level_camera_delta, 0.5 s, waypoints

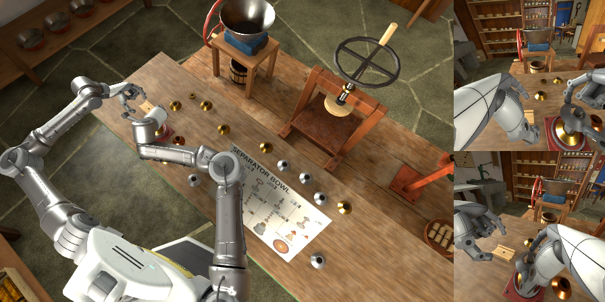R -323 1027 619, -41 87 28, 59 2 80, 31, tips 14 18 124, 18 82 125, 7 49 68, -11 46 60. L -386 1022 691, 45 86 -22, -43 0 -90, 42, tips 12 -11 131, 16 -91 132, 7 -47 80, -11 -43 71. Base. Camera 1155, 0 91 41, 100 0 0

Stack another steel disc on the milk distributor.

R501562499500500500485t503527492i503473490m500500500r500500500 L500500499500500500501t500500500i500500500m500500500r500500499 B500500500
